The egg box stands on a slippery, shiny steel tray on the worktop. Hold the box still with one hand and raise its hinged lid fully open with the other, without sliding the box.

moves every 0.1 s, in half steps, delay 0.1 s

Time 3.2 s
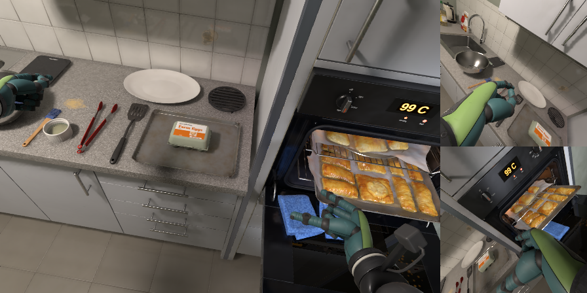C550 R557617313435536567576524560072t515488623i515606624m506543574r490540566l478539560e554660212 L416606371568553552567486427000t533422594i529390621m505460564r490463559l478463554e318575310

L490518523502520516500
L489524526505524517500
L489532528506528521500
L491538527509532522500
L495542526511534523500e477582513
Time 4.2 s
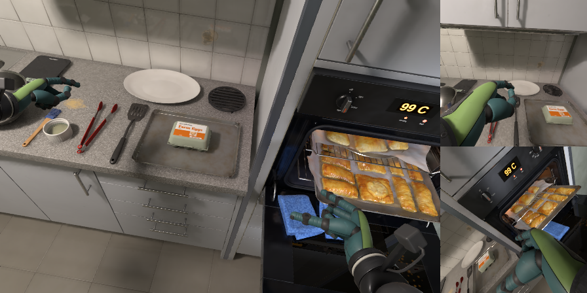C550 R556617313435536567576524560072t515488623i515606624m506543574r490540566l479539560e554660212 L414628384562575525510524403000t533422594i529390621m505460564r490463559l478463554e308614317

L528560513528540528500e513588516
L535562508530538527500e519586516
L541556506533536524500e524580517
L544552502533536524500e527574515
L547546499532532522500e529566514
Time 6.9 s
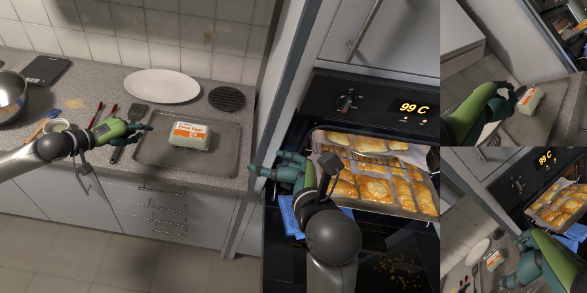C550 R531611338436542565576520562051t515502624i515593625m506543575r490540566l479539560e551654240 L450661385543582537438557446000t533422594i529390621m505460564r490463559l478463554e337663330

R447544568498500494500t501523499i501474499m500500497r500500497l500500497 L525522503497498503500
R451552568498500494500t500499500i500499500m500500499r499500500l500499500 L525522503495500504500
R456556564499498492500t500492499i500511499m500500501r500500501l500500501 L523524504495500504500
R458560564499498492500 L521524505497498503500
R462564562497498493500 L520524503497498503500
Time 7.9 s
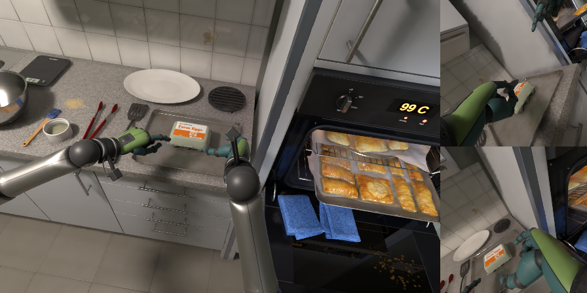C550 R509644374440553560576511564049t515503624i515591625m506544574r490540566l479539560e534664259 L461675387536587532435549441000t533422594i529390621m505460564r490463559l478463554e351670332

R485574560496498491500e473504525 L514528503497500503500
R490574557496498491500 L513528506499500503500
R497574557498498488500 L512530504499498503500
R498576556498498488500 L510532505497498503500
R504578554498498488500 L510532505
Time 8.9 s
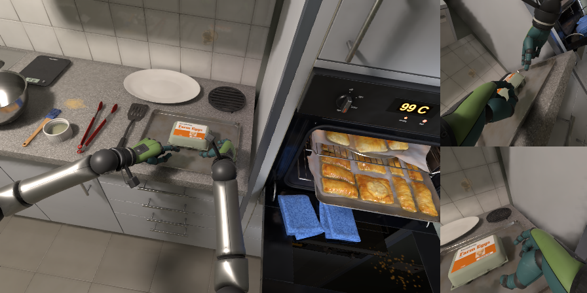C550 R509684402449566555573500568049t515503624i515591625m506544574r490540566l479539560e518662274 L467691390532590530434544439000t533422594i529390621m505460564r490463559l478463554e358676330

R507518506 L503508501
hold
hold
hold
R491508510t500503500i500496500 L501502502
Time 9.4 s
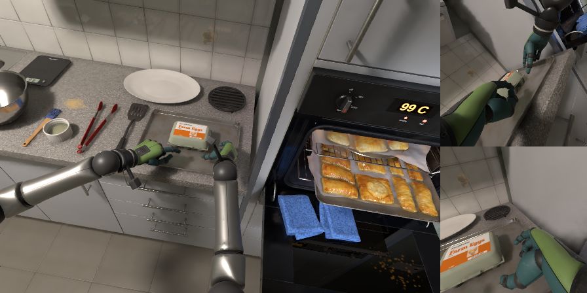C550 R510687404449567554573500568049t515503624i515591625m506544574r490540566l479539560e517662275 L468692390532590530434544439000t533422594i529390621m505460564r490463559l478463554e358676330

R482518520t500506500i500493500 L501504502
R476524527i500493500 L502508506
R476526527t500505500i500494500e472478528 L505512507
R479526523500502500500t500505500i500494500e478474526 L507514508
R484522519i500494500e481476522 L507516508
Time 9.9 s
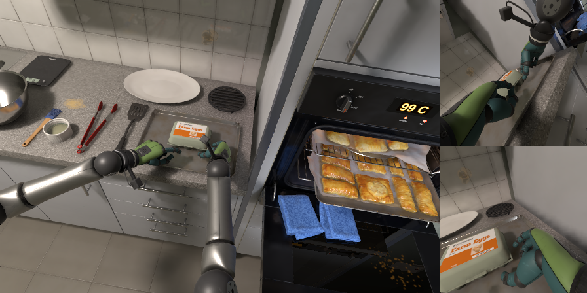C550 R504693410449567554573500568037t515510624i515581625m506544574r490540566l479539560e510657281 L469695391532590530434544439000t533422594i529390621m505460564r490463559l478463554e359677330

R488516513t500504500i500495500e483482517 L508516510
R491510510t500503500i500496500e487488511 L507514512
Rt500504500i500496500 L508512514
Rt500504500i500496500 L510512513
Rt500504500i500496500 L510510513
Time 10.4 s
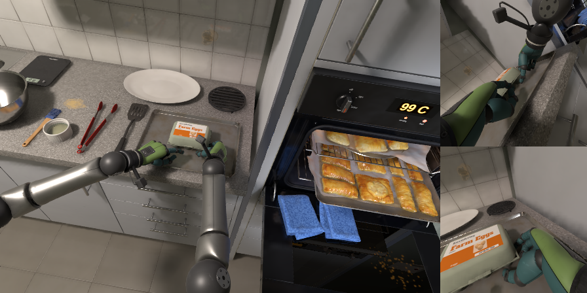C550 R502696412450567555574500568027t515516624i515574625m506544574r490540566l479539560e507654284 L471698395532590530434543439000t533422594i529390621m505460564r490463559l478463554e362677330

Rt500504500i500496500 L507508512
Rt500504500 L504504509
Rt500504500i500496500 L503502507
Rt500501500i499500500
Rt500505499i500496499m500500499r500500499l500500499
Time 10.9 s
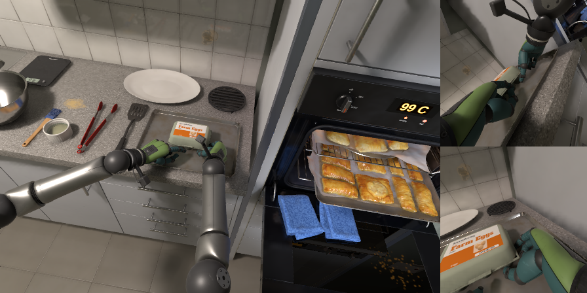C550 R502696412450567555574500568023t515519625i515571625m506544574r490540566l479539560e507654284 L472700397532590530434544439000t533422594i529390621m505460564r490463559l478463554e364677331

Rt500506499i500495499m500500497r500500497l500500497
Rt500507499i501494499
Ri501494499m500500497r500500497l501500497
Rt501507499i501494499m500500497r500500497l501501498 L502500506
Rt500508499m500500497r500500497l501501498 L504500511
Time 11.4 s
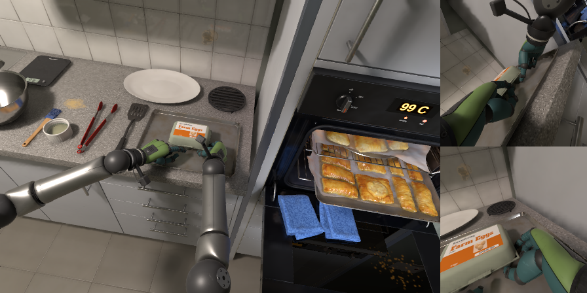C550 R502696412450567555574500568021t515520624i515570625m506544570r490540562l479540556e507654284 L472700398532590530434544439000t533422594i529390621m505460564r490463559l478463554e365677331

Ri500493499m500500497r500500497l500500498 L506498510
Rm500500497r500501497l500500498 L505496507
Ri501493499m500500497l500500498 L501494504
Rt501508499m500500497l500501498 L501490502
Ri502492499r499501499 L501486502
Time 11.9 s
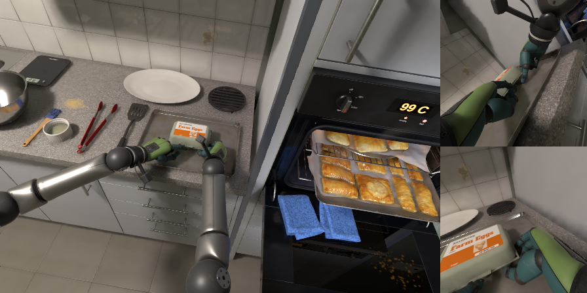C550 R502696412450567555574500568021t515521624i515570625m506544565r491541558l479540553e507654284 L473698399532590530434544439000t533422594i529391621m505460564r490463559l478463554e366676333

Rt501510498i501491498m500501498r499501499 L501482502
Ri501490498r500501499l500501499 L500474504
Rr500501499 L501466508
Rm500501499r500501499 L501460513501500497500
Ri501490498 L504454520
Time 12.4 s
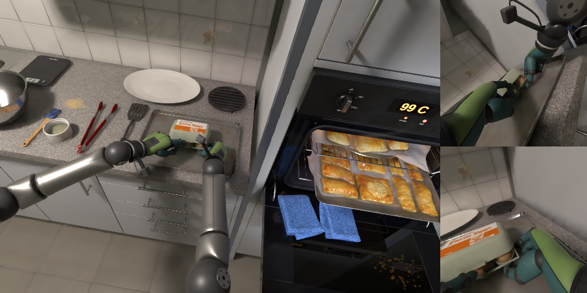C550 R502696412450567555574500568021t515521624i515569625m506545563r490542556l478542551e507654284 L473689402533589530435545439000t533422594i529391621m505460564r490463559l478463554e366673335

Rt500511498 L505448528501498497500e503462529
L506446536501496497500
Ri502489497 L507448545503494497500
Rt501511498 L511452549504494499500e525466525
L512458558504492499500e526456528
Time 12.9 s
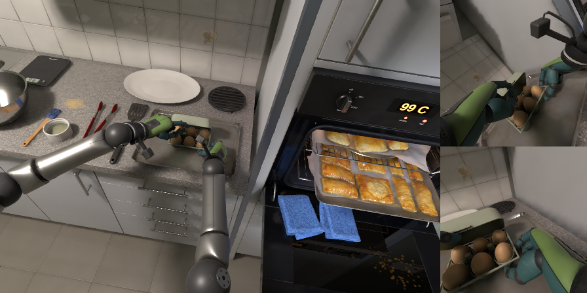C550 R502696412450567555574500568021t515521624i515569625m506546563r490543556l478542551e507654284 L475677412533588533438547438000t533422594i529391621m505460564r490463559l478463554e370663343

Rt501512498 L512468564503492497500e529462525
L512480564503492497500e530462523
L510490565503492497500e533466519
L511498560502494499500
L510506552502496499500e534476510
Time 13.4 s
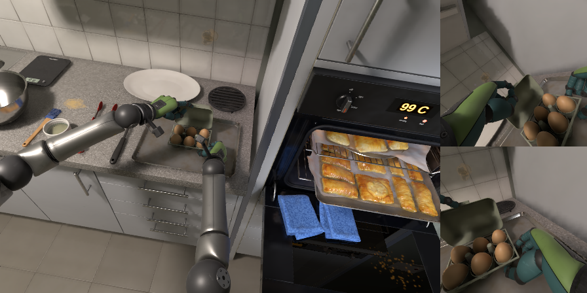C550 R502696412450567555574500568021t515521624i515569625m506546563r490543556l478542551e507654284 L479672429533587537443549434000t533422594i529390621m505460564r490463559l478463554e379653348

L507506545502496499500e526472511
L502508533e517472511
L503504518
hold
L500500500
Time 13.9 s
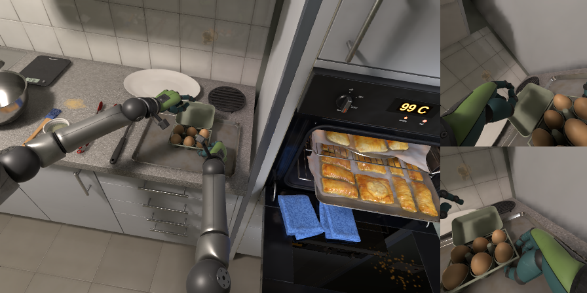C550 R502696412450567555574500568021t515521624i515569625m506546563r490543556l478542551e507654284 L480673437532587538444550434000t533422594i529390621m505460564r490463559l478463554e383648351

hold
Rt501509498i501491498 L499500498
Rt500503500i500497500 L498496490
Rt500499500i500501500 L496490478
Rt500499500i500501500 L496484461
R502498499t500498500i500502500 L494480451
R506492493t500498500i500502500 L492482445
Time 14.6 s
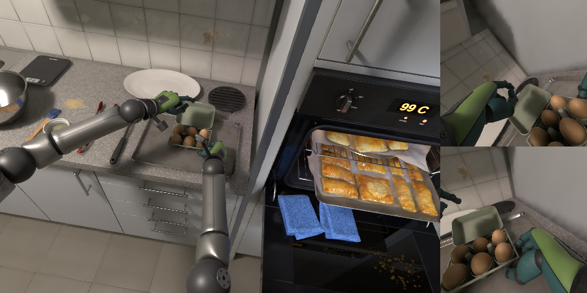C550 R502696412450567555574500568024t515519624i515571625m506546563r490543556l478542551e507654284 L479671430532587538444550434000t533422594i529390621m505460564r490463559l478463554e377650350

R512484487t500495500i500506500m500499502r500499501l500499501e534504482 L492482445
R518472474t500490500i500511500m500499505r500499504l500500503e557504471 L493484445
R520462462t500486500i500516500m500500506l501498505e568508459 L493486445
R519452450t500483500i500518500m500500506r500499507l500499503 L493488443
R517446440t500483500i500518500m500500505l501498504 L493486443
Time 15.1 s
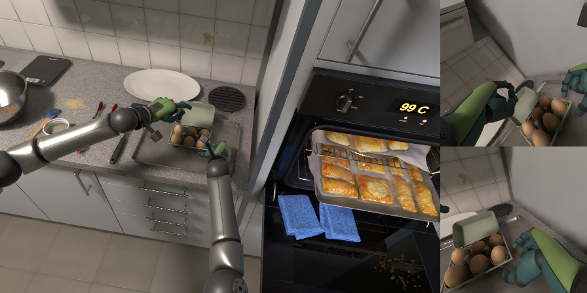C550 R506689405450567555574500567043t515507625i515586626m506545568r490541560l478540555e522657275 L477666415532586538444550434000t533422594i529390621m505460564r490463559l478463554e369652348

R513446435t500484498i500516498m500499505r500499504 L493488445
R507446431r500500502l501499503 L493488443
R500446429t501495499 L493490443
R496446429r500500501 L493490443
R494448429l500500501 L493490445
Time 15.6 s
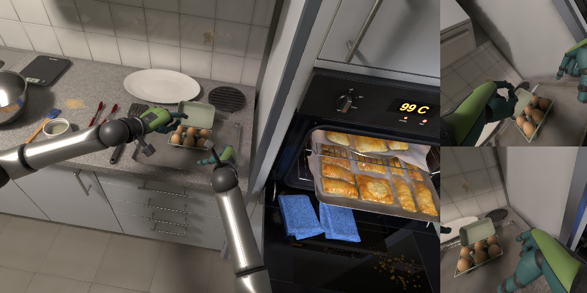C550 R508674386450567555574500567070t515488623i515603625m506544574r490540566l479539559e537659260 L475663399532586538444550434000t533422594i529390621m505460564r490463559l478463554e363654346

R492452430 L492492445
R491462443 L493494455
R493472460 L496496467
R496486480 L498498484
hold
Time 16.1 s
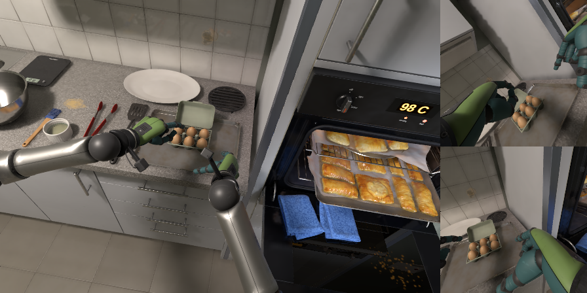C550 R507664371450567555574500567070t515488623i515603625m506544574r490540566l479539560e543659251 L473661387532587538444550434000t533422594i529390621m505460564r490463559l478463554e361654345

hold
hold
hold
hold
hold
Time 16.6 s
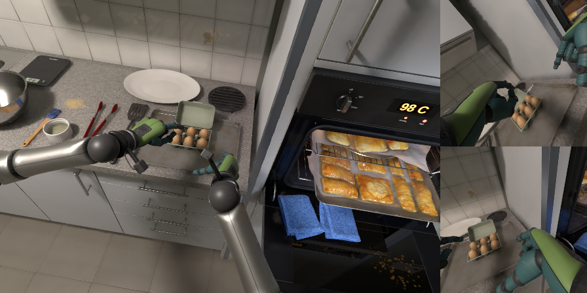C550 R507663371450567554574500568070t515488623i515603625m506544574r490540566l479539560e543659251 L473661387532587538444550434000t533422594i529390621m505460564r490463559l478463554e361654345

hold
hold
hold
hold
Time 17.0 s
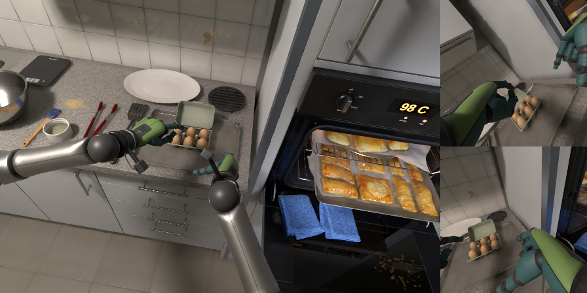C550 R507663371450567554574500568070t515488623i515603625m506544574r490540566l479539560e543659251 L473661387532587538444550434000t533422594i529390621m505460564r490463559l478463554e361654345

hold
hold
hold
hold
hold
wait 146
done
